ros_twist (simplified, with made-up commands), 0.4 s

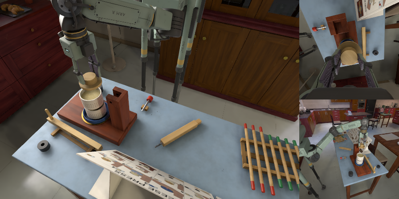R 776 -42 1111, 0 0 -100, 98 -22 0, 47. Base. Camera 1126 335 1518, -62 -25 -75, -41 91 3

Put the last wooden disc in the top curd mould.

twist: {linear: {x: -0.037, y: -0.085, z: -0.102}, angular: {x: 0.01, y: 0.00, z: 0.02}}
gripper: {position: 0.038}
cmd_vel: {linear: {x: 0.000, y: 0.000}, angular: {z: 0.000}}
